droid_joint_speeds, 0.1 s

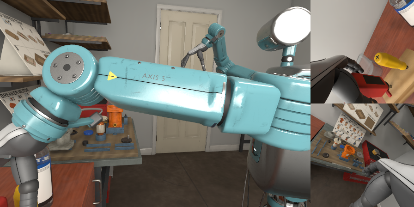R joints 111 47 -51 111 82 -115 56, 447 -238 397, 0 0 -100, 100 0 0, 96, tips 15 -12 123, 21 106 124, 4 106 125. L joints 101 69 -85 56 62 -63 7, 538 697 187, -14 32 -94, -92 -39 0, 74, tips 15 -2 124, 21 -92 125, 4 -92 125. Torso joints 296. Base. Camera 278 808 392, 34 -92 -19, -94 -35 3

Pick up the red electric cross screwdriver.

[0.00, 0.00, 0.00, 0.00, 0.00, 0.00, 0.00, 0.00, 0.000, 0.000, 0.000, 0.000, 0.000, 0.000, 0.000, 0.000, 0.000, -0.07, 0.03, 0.00, 0.00, 0.02, 0.07, 0.01, 0.22, 0.000, 0.000, 0.000, 0.000, 0.000, 0.000, 0.000, 0.000, 0.000, 0.000, 0.000, 0.000, 0.00]
